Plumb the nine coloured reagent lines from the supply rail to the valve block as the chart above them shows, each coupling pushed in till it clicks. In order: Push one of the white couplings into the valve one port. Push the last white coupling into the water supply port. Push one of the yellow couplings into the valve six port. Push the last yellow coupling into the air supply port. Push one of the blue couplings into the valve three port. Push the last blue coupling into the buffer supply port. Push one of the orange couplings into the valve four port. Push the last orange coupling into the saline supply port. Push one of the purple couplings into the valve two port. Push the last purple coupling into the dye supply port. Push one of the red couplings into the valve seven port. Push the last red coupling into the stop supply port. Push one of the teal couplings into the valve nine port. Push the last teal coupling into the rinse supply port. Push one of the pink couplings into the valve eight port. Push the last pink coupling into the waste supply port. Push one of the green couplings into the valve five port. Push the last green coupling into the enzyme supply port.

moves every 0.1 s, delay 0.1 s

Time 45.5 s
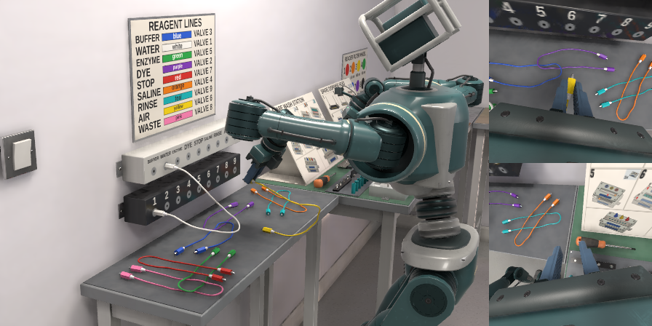C516 R574623771443582506511500599031e680579756 L503634684454583531556501583012e502572598

L469512517500493500500e501508517
L474509513500497500500e501505511
L482506508e500505505
L489504505e500504503
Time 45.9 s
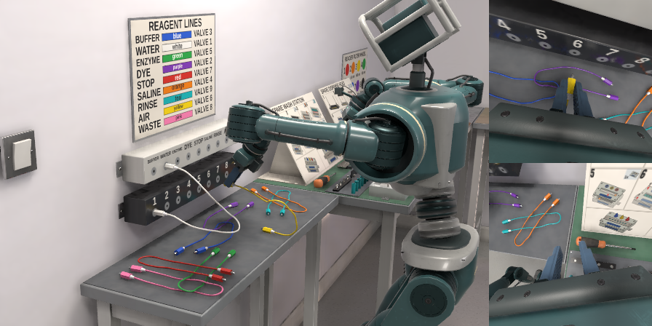C516 R574623771443582506511500599031e680579756 L489639692450583524544501590012e502576606

L494502503e500502501
hold
hold
hold
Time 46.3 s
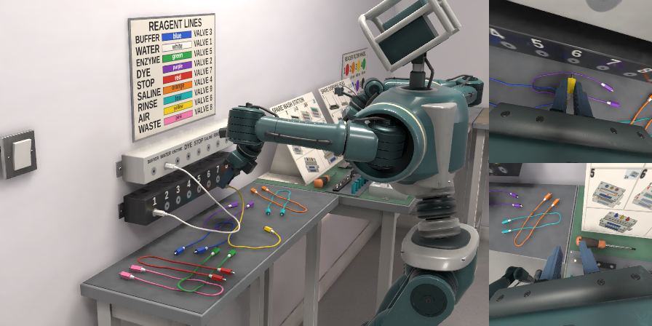C516 R574623771443582506511500599031e680579756 L486641694450583524544500590012e502578607

hold
hold
hold
hold
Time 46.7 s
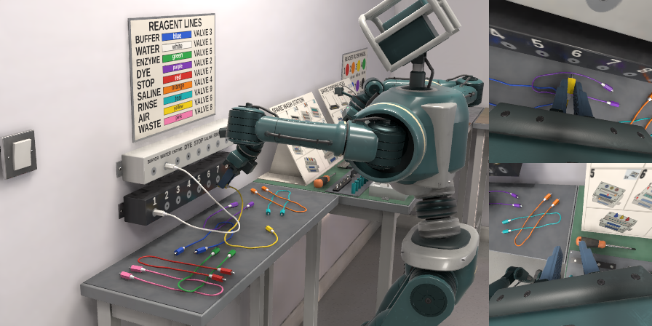C516 R574623771443582506511500599031e680579756 L486641694450583524544500590012e502578607

L496499501
L492499502500499500500
L491500503
L490500504
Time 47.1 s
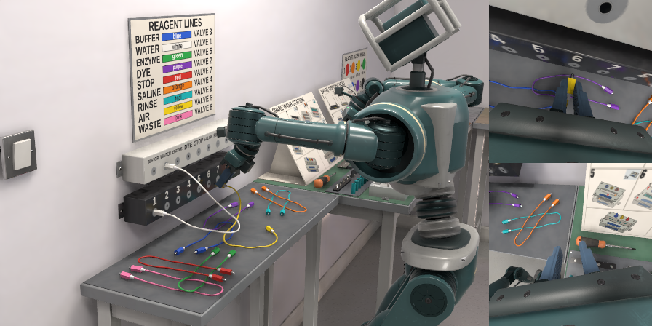C516 R574623771443582506511500599031e680579756 L484640694449583524543500590012e502578607

L491500504
L492500504
L492500504
L492499504
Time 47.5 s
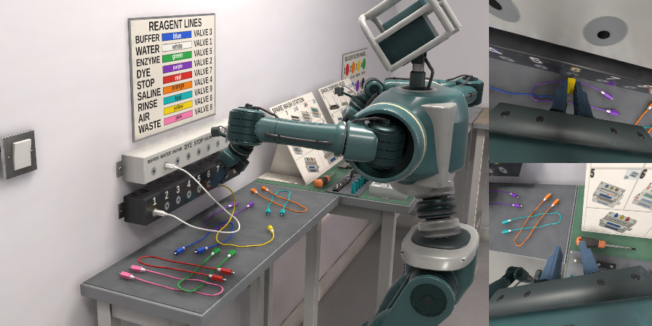C516 R574623771443582506511500599031e680579756 L480641696450583524543500590012e502578609

L491499504
L490499504
L491499504
hold
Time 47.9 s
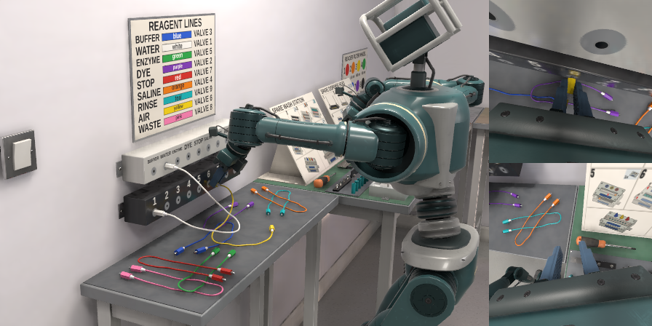C516 R574623770442582506511500599031e680579756 L479641696451584523543501590012e502579609

hold
L492499503
L491498504
L490498505
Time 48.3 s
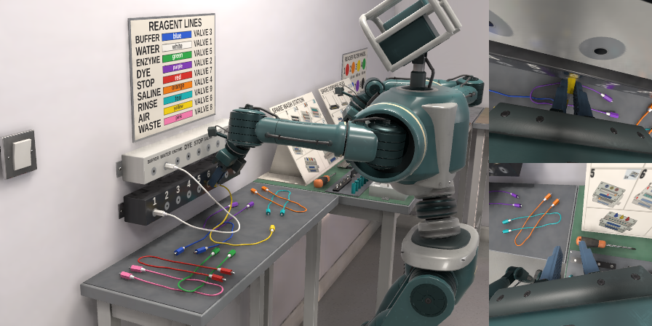C516 R574623770442582506511500599031e680579756 L479641697451584523544501590012e502579610

L488499505e501496504
Le501496503
hold
hold
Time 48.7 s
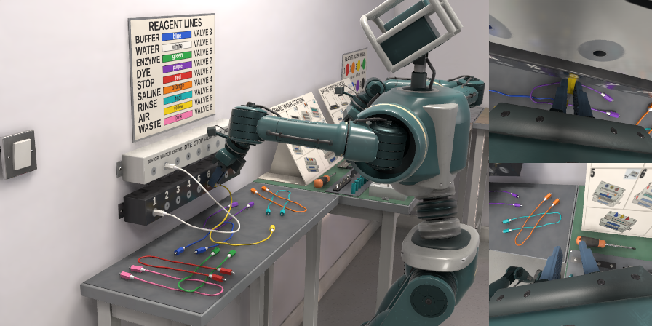C516 R575623770442581506511500599031e680580756 L479641697451584523544501590012e503578610

hold
L492499503
L495499502
L496499502
hold
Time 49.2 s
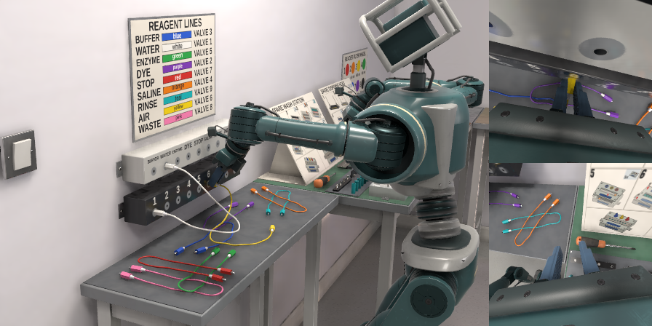C516 R574623771443582506511500599031e680580756 L479641697451584523544501590012e502578610

hold
L498499500
L500499499
L501499499
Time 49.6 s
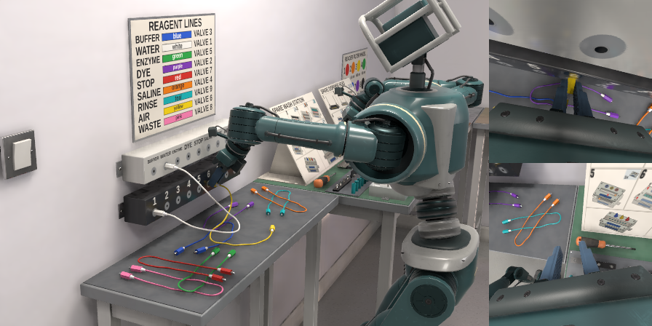C516 R574623771443582506511500599031e680580756 L479641697450583524544500590012e502578610

hold
hold
L500500500
hold
hold
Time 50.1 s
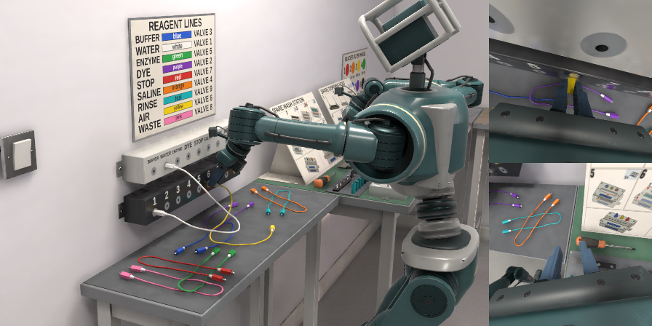C516 R574623771443582506511500599031e680580756 L479641697450583524543500590012e502578609

hold
L500500499500500500518
hold
hold
hold
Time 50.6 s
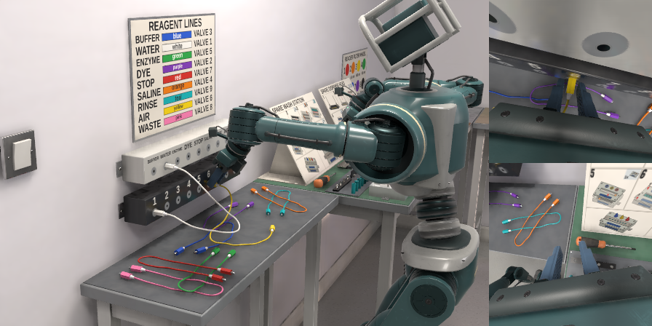C516 R574623771443582506511500599031e680580756 L479641696449583524543500590028e502578609

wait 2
L501499500
L503496499
L506492497
L510489495
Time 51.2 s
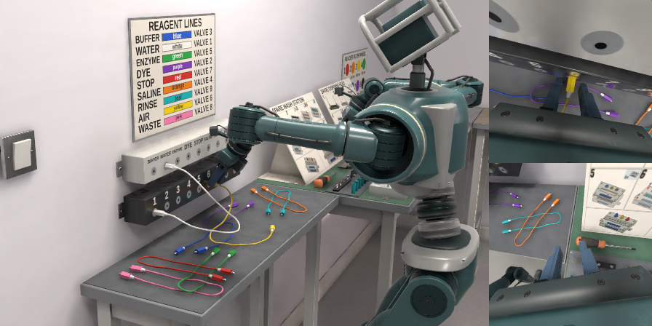C516 R574623771443582506511500599031e680580756 L479640696449583524544500590030e502578609

L515487493
L520486491500502499500
L524486488500505499500
L527490487500510500500e500489483
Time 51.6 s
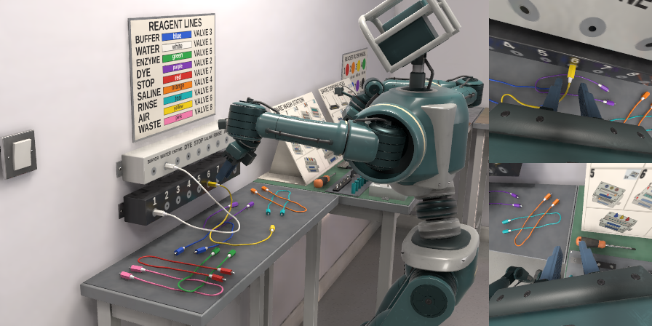C516 R574623771443582506511500599031e680580756 L487634692450583525546500589030e502574605

L527495486499515500500
L526501487499520499500
L525505487500524499500
L525508487500525500500
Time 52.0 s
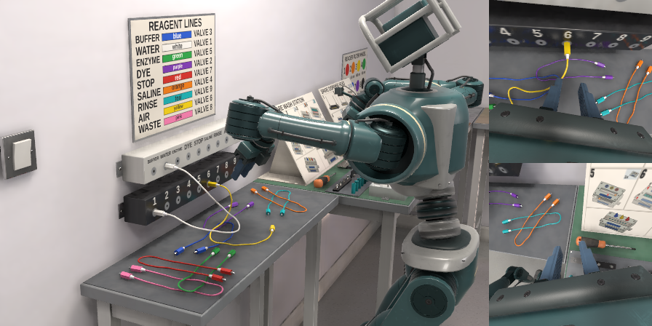C516 R574623771443582506511500599031e680580756 L499632686459583537567500574030e502572596

L525509488500526500500
L524511488500526499500e502506473
L524514487500526499500e503506475
L524516488500526500500e503506479
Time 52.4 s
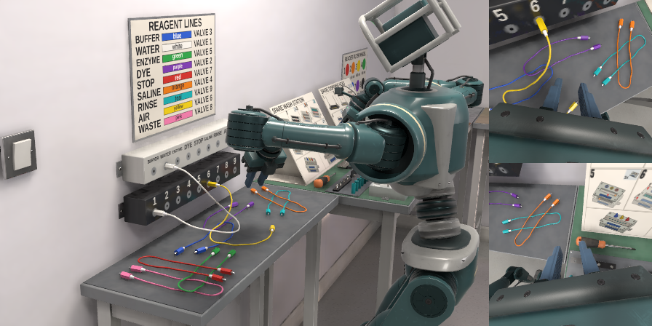C516 R574623771442582506511500599031e680580756 L510636681477583550591500542030e502575583

L524518488500525500500
L521520489499523500500
L517523491499519500500
L513523493500514500500
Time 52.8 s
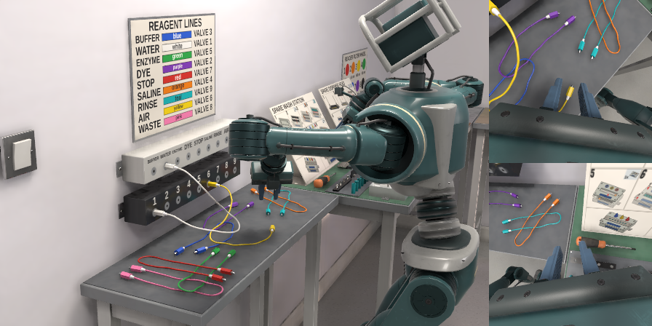C516 R574623771443582506511500599031e680580756 L520645676496584554600500506030e503578575

L508520495500509499500
L504515497
L501510499500501500500
L500505500
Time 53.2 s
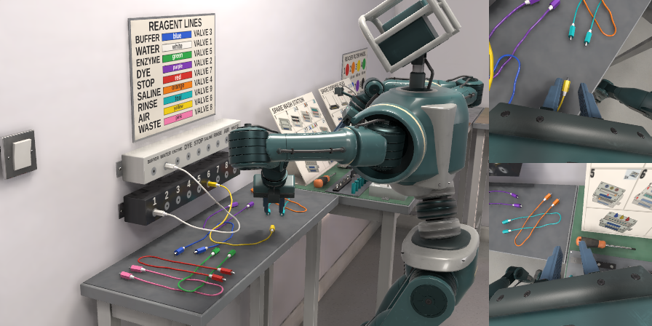C516 R574623771443582506511500599031e680580756 L523653674503584554600499495030e504583574

hold
hold
L500505501
L499510501500501500500
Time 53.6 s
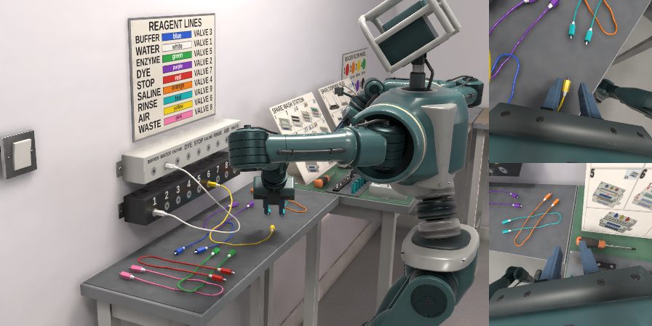C516 R574623771443582506511500599031e680580756 L523654674503584555600500495030e503583574

L498517500500502500500
L498521500e499508506
L498520501499501500500
L499517500
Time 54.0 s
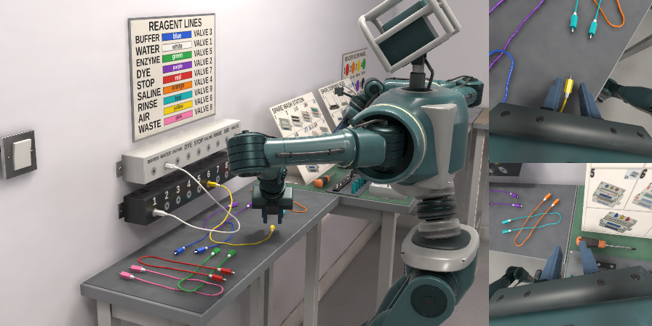C516 R574623771443582506511500599031e680580756 L522662674504584554600500493030e503587576

L500512500
L500508499
hold
L500501500
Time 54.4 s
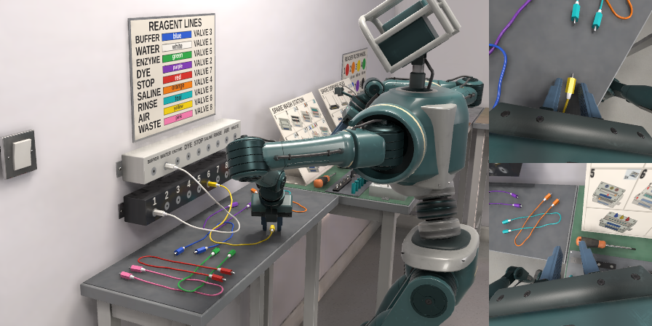C516 R574623771443582506511500599031e680580756 L522667674505584554600500492030e503589577

hold
hold
L500500500500500500470
hold
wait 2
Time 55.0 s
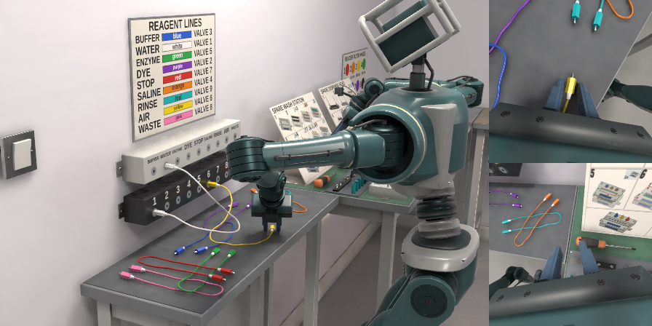C516 R574623771443582506511500599031e680580756 L522667674505584554600500492020e503590577

hold
hold
hold
hold
L500496500
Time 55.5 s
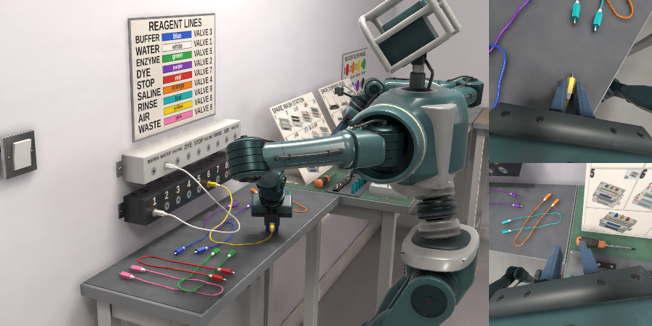C516 R574623771443582506511500599031e680580756 L522667674505584554600500492014e503590577

L500491500
L500483501500498500500
L500473502501497500500
L499463504500495500500
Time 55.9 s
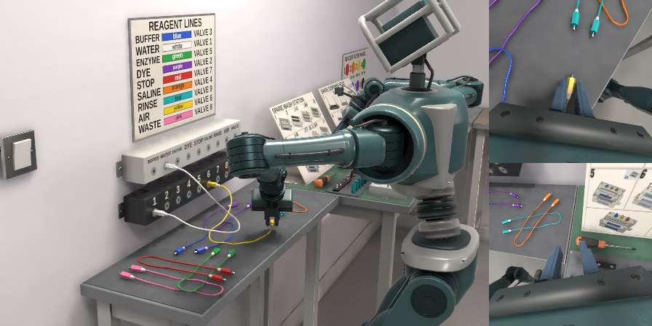C516 R574623771443582506511500599031e680580756 L522661675503584554600500494014e503588577

L498456507500492500500
L496452511500490500500e500473504
L495450514500489500500e500470509
L494449516500488500500e501472513
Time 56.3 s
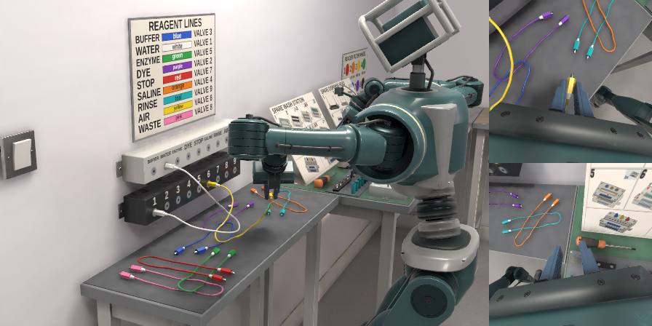C516 R574623771443582506511500599031e680580756 L520641678496584554600500507014e503578576

L493449518500486500500e502472517
L492450520500485500500e503472521
L492451522500484500500e505470524
L491453524501482500500e507470527
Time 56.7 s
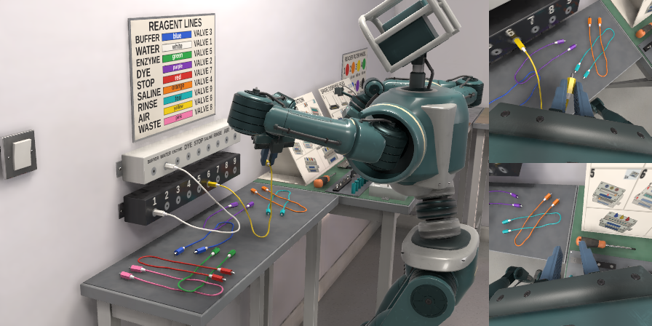C516 R574623771443582506511500599031e680580756 L517618686484584552596500529014e504565584

L490455526501480500500e510470532
L488460528500477501500
L487466531500475501500
L486476533501474500500
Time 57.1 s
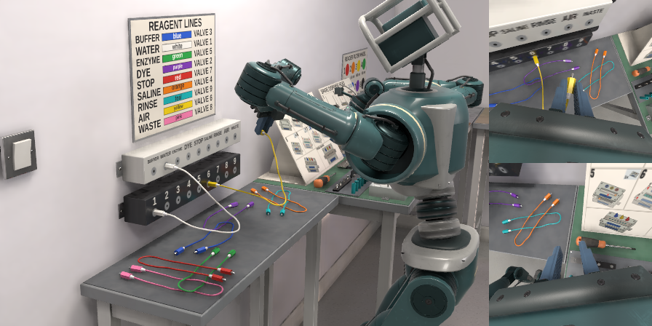C516 R574623771443582506511500599031e680580756 L513600698468584544581500559014e508552598

L486487533501475500500
L486502530500478501500
L486516525500481501500
L486527519501487501500e507509528
